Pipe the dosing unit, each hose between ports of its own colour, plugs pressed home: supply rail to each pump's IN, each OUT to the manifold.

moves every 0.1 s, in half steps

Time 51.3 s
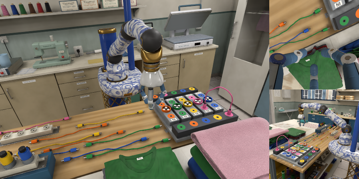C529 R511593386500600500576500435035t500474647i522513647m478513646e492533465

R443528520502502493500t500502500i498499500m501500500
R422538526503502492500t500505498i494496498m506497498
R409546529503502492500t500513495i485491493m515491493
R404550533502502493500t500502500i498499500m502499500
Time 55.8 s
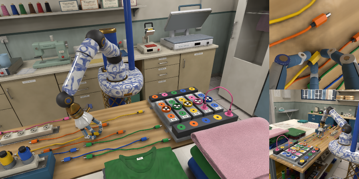C529 R438649405537592511569481430022t500484645i521512647m485509645e448541452

R496506498510500462500
R496508498510500462500
R496508498511502461500
R496508498511502461500
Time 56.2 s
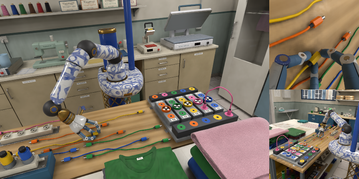C529 R437649405559579518562470428022t500485645i521512647m485509645e435552449

R499508498508500461500
R500508497508500464500
R500508500508500472500
R500506500504500480500
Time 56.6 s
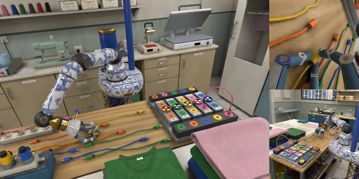C529 R437649404576561523554461425020t500485645i519511646m486510645e425567449

hold
R504504502502500496500
hold
hold
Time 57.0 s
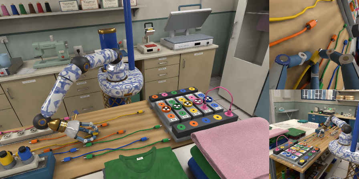C529 R436649404578558523552459425019t500485645i518511646m487510645e424570449

Rt500502500i495497498m502497499
Rt500512494i482489490m516489490
Rt500517491i478487486m520486486
Rt500517491i480489487m520486486
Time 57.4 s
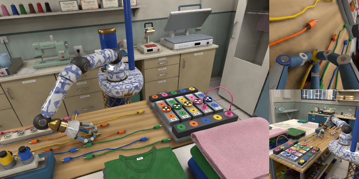C529 R437649404578558523552459425011t500487644i512507643m490509644e424570449

R501498502m519486486
R501486502t500517491i480489487m520485486
R501472502t500518490i479488486m521485485
R500458500t500519489i478488485m522484484
